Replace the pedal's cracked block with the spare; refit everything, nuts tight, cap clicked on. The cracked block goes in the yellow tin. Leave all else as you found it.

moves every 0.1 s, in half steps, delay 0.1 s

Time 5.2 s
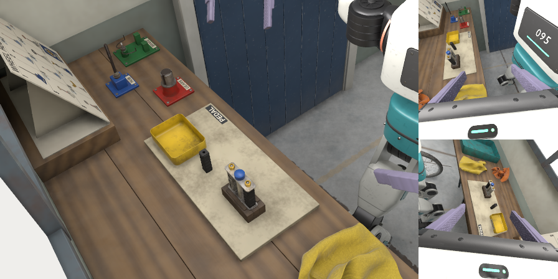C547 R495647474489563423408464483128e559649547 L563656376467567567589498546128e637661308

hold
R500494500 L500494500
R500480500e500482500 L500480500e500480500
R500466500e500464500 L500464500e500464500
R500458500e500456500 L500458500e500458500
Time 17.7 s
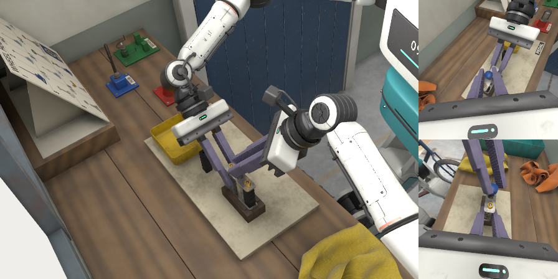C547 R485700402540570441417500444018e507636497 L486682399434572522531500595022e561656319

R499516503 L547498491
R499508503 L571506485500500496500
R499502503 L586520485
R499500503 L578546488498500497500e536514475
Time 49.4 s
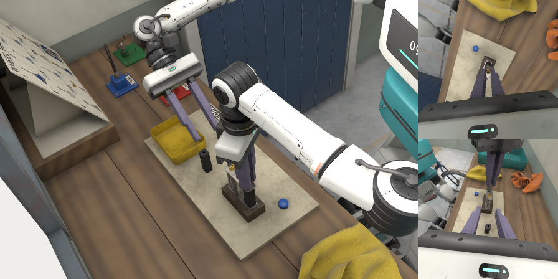C547 R472680422543562434417500445040e508633503 L492687392500600500457500410013e545634341

hold
L500500500500486500500
L500500500500446500500
L500500500500410500500
L500500500500396500500
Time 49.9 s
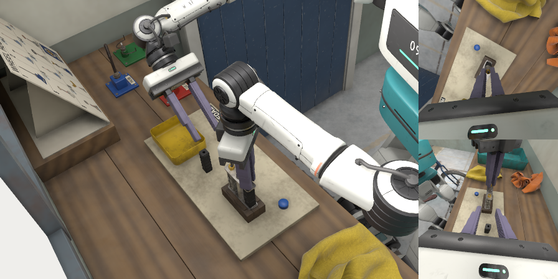C547 R472680422543562434417500445040e508633503 L492687392500600500473500404013e545634341

L500500500500394500500
L500500500500392500500
L500500500500392500500
L500500500500394500500
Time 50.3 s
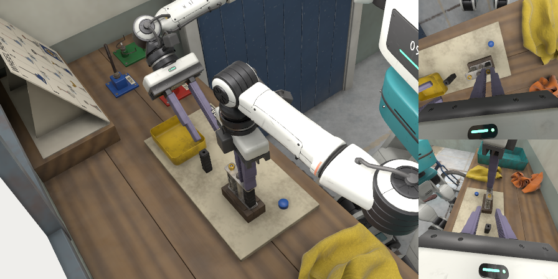C547 R472680422543562434417500445040e508633503 L492687392500600499550499413013e545634341

L500500500500394500500
L500500500500392500500
L500500500500392500500
L500500500500392500500
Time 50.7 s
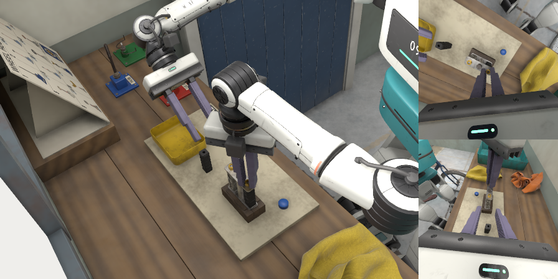C547 R472680422543562434417500445040e508633503 L492687392500600500597499476013e545634341

L500500500500392500500
L500500500500394500500
L500500500500394500500
L500500500500392500500
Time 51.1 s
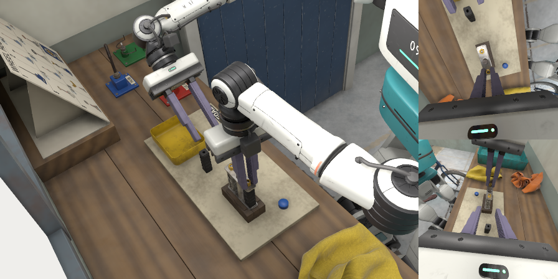C547 R472680422543562434417500445040e508633503 L492687392501600500585499553013e545633341

L500500500500392500500
L500500500500394500500
L500500500500394500500
L500500500500392500500
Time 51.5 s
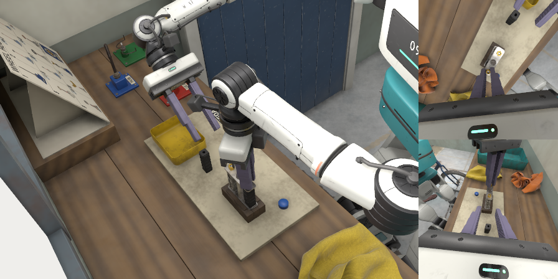C547 R472680422543562434417500445040e508633503 L492687392500600501520499598013e546633341

L500500500500392500500
L500500500500392500500
L500500500500392500500
L500500500500394500500
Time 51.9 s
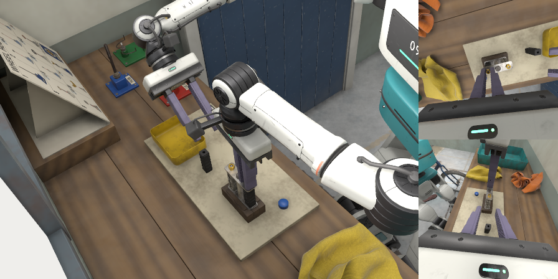C547 R472680422543562434417500445040e508633503 L492687392500600501443499582013e546632340

L500500500500394500500
L500500500500392500500
L500500500500406500500
L500500500500446500500
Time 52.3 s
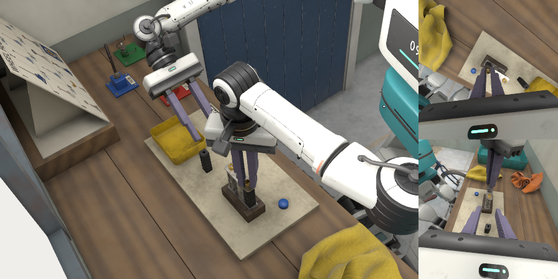C547 R472680422543562434417500445040e508633503 L492687392499600500401499516013e546632340

hold
hold
L500500500500500500510
L500500500500500500504
hold
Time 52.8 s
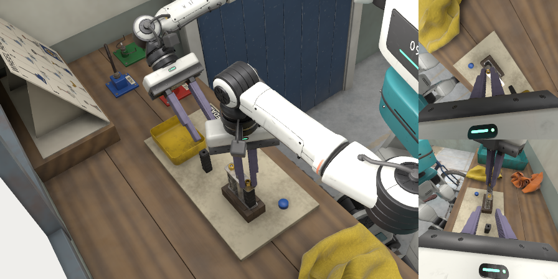C547 R472680422543562434417500445040e508633503 L492687392499600500400499492013e546631340

hold
hold
hold
hold
L500496500
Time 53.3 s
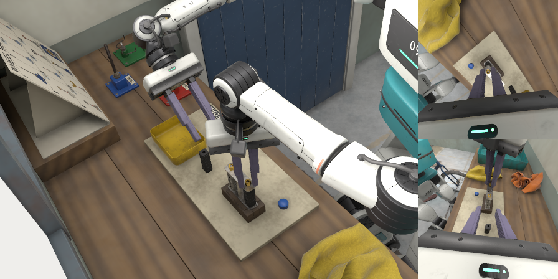C547 R472680422543562434417500445040e508633503 L492687392499600500400499492017e546631340

L500490500500502500500
L500490500500532500500
L500496500500574500500
L500500500500600500500
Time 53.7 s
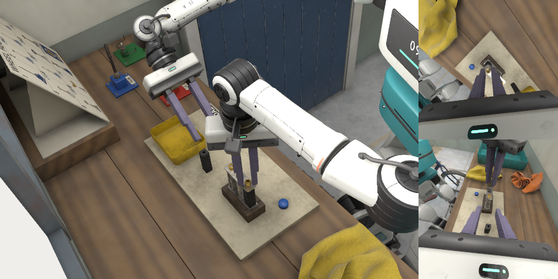C547 R472680422543562434417500445040e508633503 L492686392500600500400499509017e546631340

L500502500500606500500
L500500500500608500500
L500500500500608500500
L500500500500608500500
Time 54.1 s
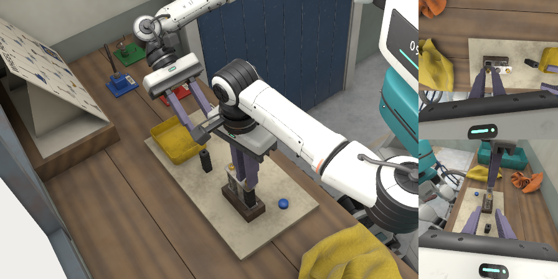C547 R472680422543562434417500445040e508633503 L492686392500600501430500571017e546632340

L500500500500606500500
L500500500500606500500
L500500500501608502500
L500500500501608502500
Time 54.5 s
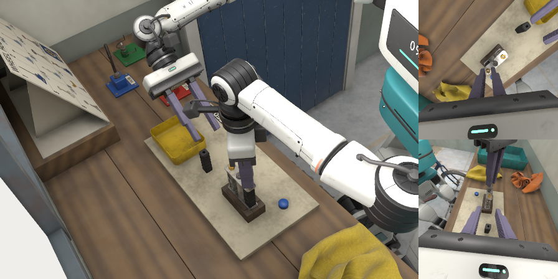C547 R472680422543562434417500445040e508633503 L492686392500600500513500599017e546632341

L500500500500606500500
L500502500500606500500
L500502500500608500500
L499500498500608500500
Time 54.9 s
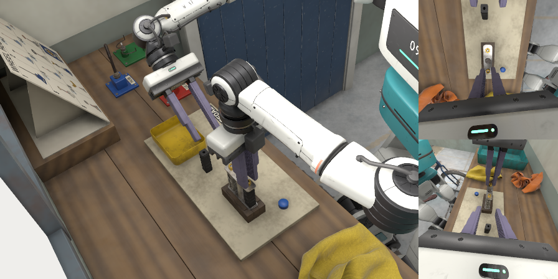C547 R472680422543562434417500445040e508633503 L492686392500600501580499560017e545633341

L500498500500608500500
L500500500500606500500
L500500500500606500500
L500500500500608500500
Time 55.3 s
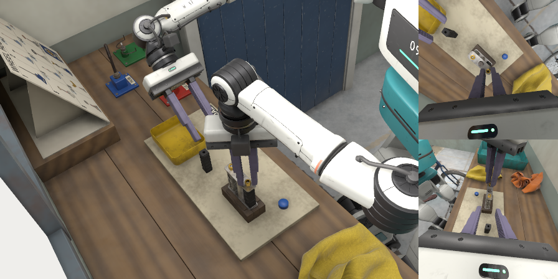C547 R472680422543562434417500445040e508633503 L492686392501600500599499484017e545633341

L500500500500608500500
L500500500500606500500
L500500500500606500500
L500500500500608500500
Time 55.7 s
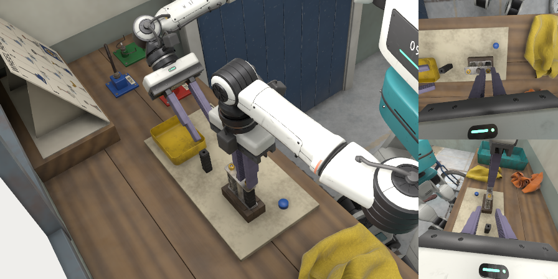C547 R472680422543562434417500445040e508633503 L492686392500600500557500418017e545633341

L500500500500608500500
L500500500500608500500
L500500500500606500500
L500504500500574500500
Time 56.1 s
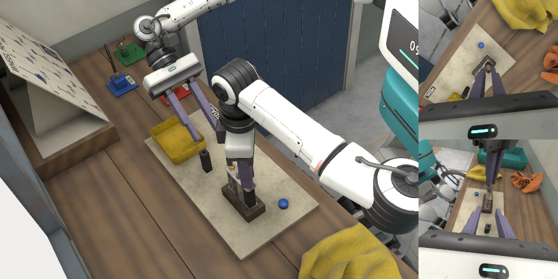C547 R472680422543562434417500445040e508633503 L492686392500600500489500401017e545633341

L500508500500532500500
L500508500
hold
L500502500
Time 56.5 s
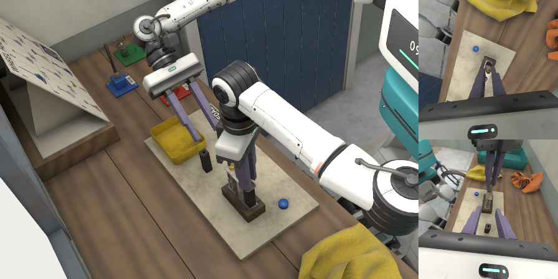C547 R472680422543562434417500445040e508633503 L492687392500600500456500410017e545634341

hold
L500500500500500500483
hold
hold
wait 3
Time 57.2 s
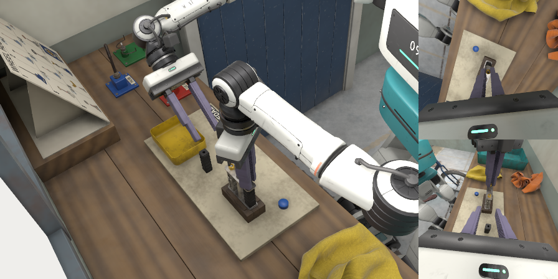C547 R472680422543562434417500445040e508633503 L492687392500600500457500410013e545634341

L500500500500498500500
L500500500500468500500
L500500500500426500500
L500500500500402500500
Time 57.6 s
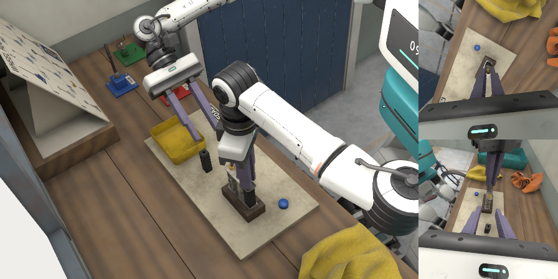C547 R472680422543562434417500445040e508633503 L492687392500600500473500404013e545634341

L500500500500396500500
L500500500500396500500
L500500500500396500500
L500500500500394500500
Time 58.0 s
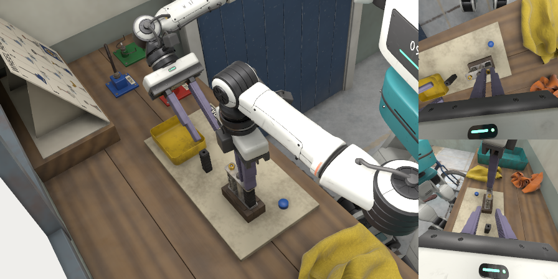C547 R472680422543562434417500445040e508633503 L492687392500600500548500412013e545634341

L500500500500394500500
L500500500500394500500
L500500500500396500500
L500500500500396500500
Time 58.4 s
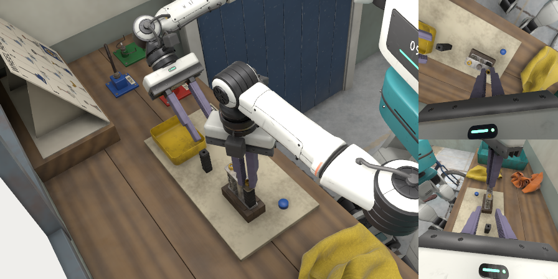C547 R472680422543562434417500445040e508633503 L492687392500600500596500473013e545634341

L500500500500394500500
L500500500500394500500
L500500500500394500500
L500500500500396500500
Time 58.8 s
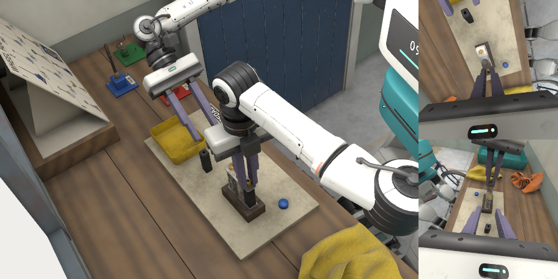C547 R472680422543562434417500445040e508633503 L492687392500600500587500549013e546633341

L500500500500396500500
L500500500500394500500
L500500500500394500500
L500500500500394500500
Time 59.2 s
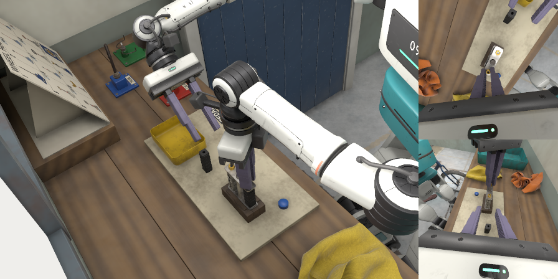C547 R472680422543562434417500445040e508633503 L492687392500600500526500597013e546633340

L500500500500394500500
L500500500500396500500
L500500500500396500500
L500500500500394500500
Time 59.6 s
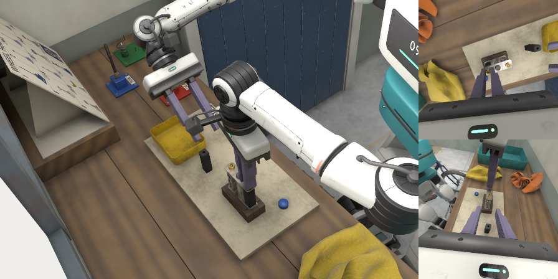C547 R472680422543562434417500445040e508633503 L492687392500600500450500587013e546632341

L500500500500394500500
L500500500500396500500
L500500500500396500500
L500500500500394500500
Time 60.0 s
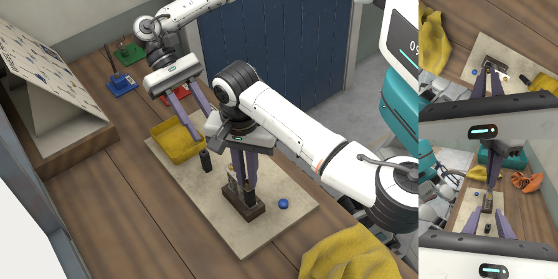C547 R472680422543562434417500445040e508633503 L492687392500600500403500526013e546632341

L500498500500396500500e500504500
L500494500500426500500
L502488499502468499500
L502484499
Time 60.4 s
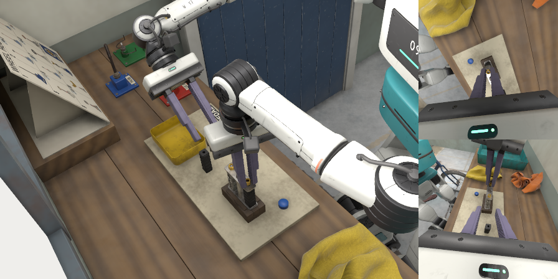C547 R472680422543562434417500445040e508633503 L492686392500600500407500464013e546632341

L500482500500500500500
L500486500
hold
hold
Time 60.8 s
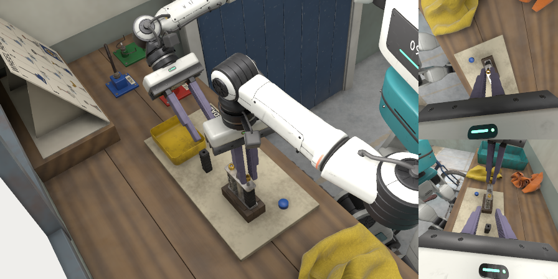C547 R472680422543562434417500445040e508633503 L492683392500600500407500463013e546630341

L509500511500530500500
L521498522500562500500
L529498531500580500500
L532498534500588500500
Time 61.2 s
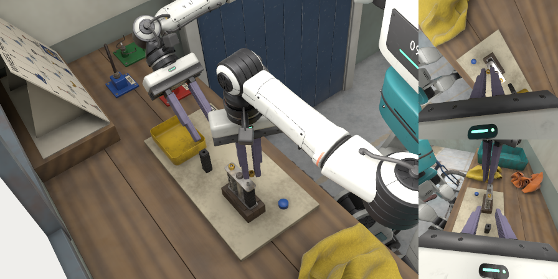C547 R472680422543562434417500445040e508633503 L495683395500600500400500493013e546630341

L531502533500592500500
L528504529500594500500
L523512525502594499500
L517522520502592499500
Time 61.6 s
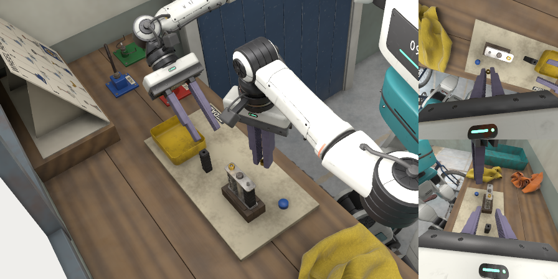C547 R472680422543562434417500445040e508633503 L502683402500600500419500559013e545631342

L513532513500592500500
L507540507500594500500
L502546503500594500500
L500552500500594500500
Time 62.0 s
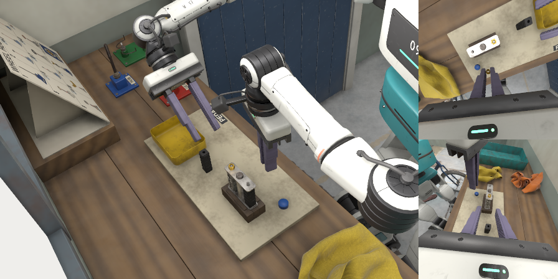C547 R472680422543562434417500445040e508633503 L504691404500600500476500597013e545635342

L502552499500594500500
L500552500500594500500
L500552500500594500500
L498550501501590502500
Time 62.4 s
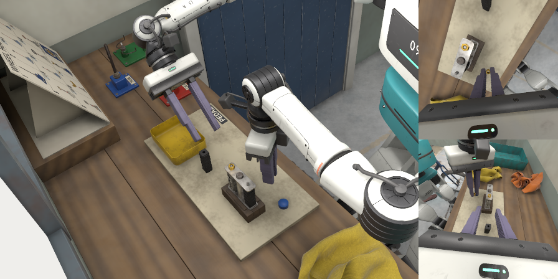C547 R472680422543562434417500445040e508633503 L504702404500600500545500589013e545641342

L500544500501574502500
L500536500500554500500
L502528499500528500500
L500520500
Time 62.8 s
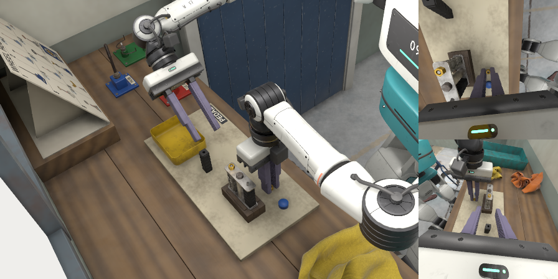C547 R472680422543562434417500445040e508633503 L504711405500600500580500559013e545646341

L499510498
L500502500500500500500
L500502500
hold
L500502500500500500510
L500502500500500500504
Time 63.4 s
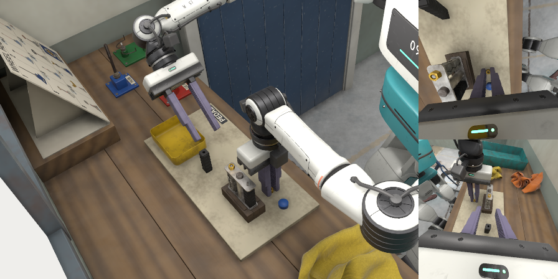C547 R472680422543562434417500445040e508633503 L504713404500600500583500556013e545647341

hold
hold
hold
hold
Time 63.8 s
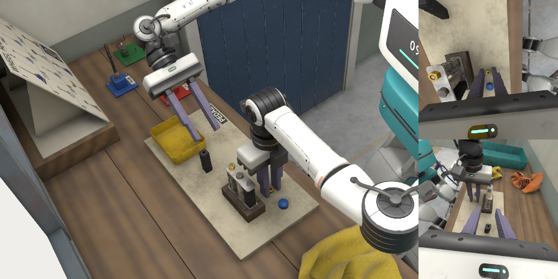C547 R472680422543562434417500445040e508633503 L504713404500600500583500556017e545647341

L500494500500502500500
L497470499500514500500
L496446500500530500500
L493438500500558500500
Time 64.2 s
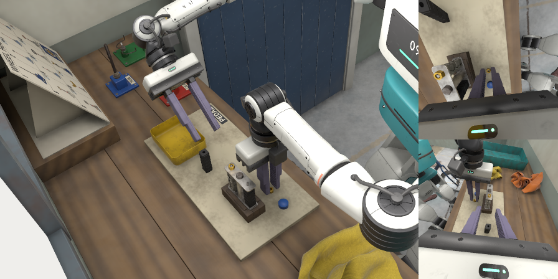C547 R472680422543562434417500445040e508633503 L504709404499600500587500550017e545646341

L493442500499584498500
L490444499500596500500
L488446500500600500500
L488448500500600500500
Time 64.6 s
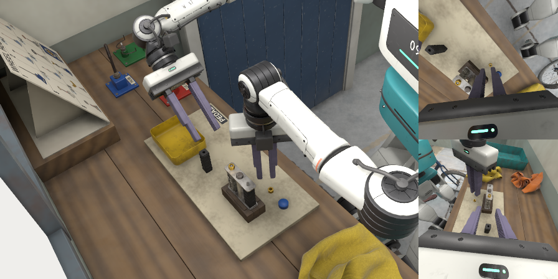C547 R472680422543562434417500445040e508633503 L502696404500600500599500490017e544639342

L488448500500600500500
L484454501500598500500
L477462501498598501500
L469470501498600501500
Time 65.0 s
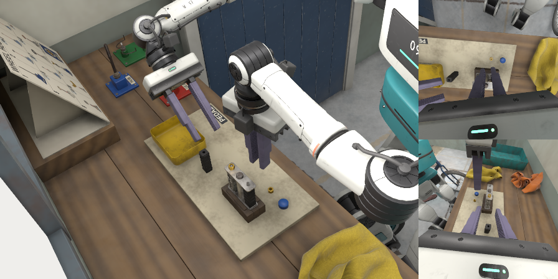C547 R472680422543562434417500445040e508633503 L499686404500600501566500425017e544633345

L464478499500600500500
L457488499500600500500
L454494499500596500500
L457496499498586501500
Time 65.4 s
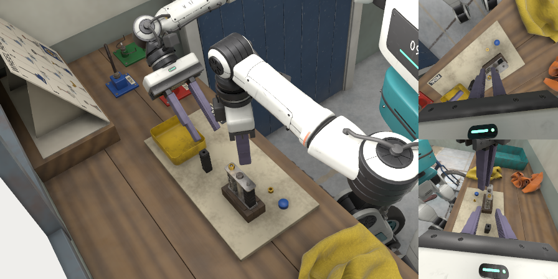C547 R472680422543562435417500445040e508633503 L490682404501600501498501400017e542630351

L464498499499572503500
L478500500501544502500
hold
hold
